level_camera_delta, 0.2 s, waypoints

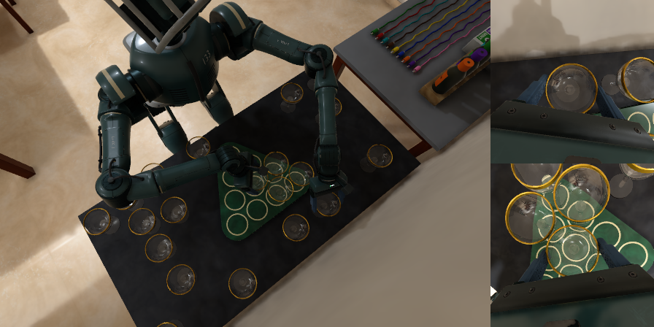R 41 932 270, 42 91 -2, -6 0 -100, 90. L 289 942 182, 17 82 -55, -96 0 -29, 87. Base. Camera 1044, 1 94 33, 100 -1 0

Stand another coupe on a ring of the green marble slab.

R499497500500500501509 L499475500499500500495 B499500500
